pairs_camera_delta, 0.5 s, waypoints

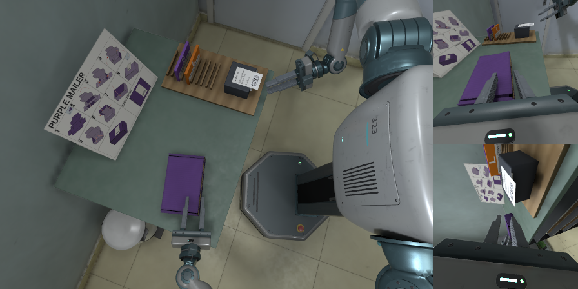R 211 -228 1007, -93 33 15, 32 52 80, 26. L -80 210 935, 3 -79 62, 100 5 1, 46. Base. Camera 1055, -1 -25 -97

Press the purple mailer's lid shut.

R: position x=+35 y=-59 z=+6 rotation rx=+10.5 ry=-3.8 rz=-5.1 | L: position x=-2 y=+4 z=+14 rotation rx=-0.6 ry=+10.3 rz=-2.5 grip=+3 | base forward=+0 left=+0 turn_left=+0.0
